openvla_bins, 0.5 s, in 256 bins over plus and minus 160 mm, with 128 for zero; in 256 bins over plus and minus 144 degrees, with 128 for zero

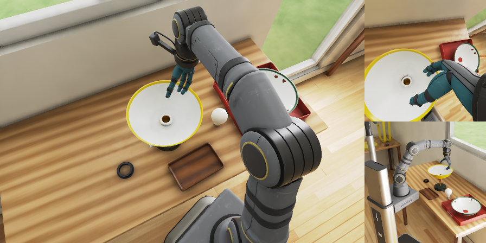R -20 -86 653, -39 81 44, 45 -25 86, 66, tips 13 0 105, 20 79 105, 5 79 105. Base. Camera 797, 1 -47 -88

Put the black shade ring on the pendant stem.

42 193 93 143 128 113 210 128 128 128 128 128 128 128 128 128 128 128 128
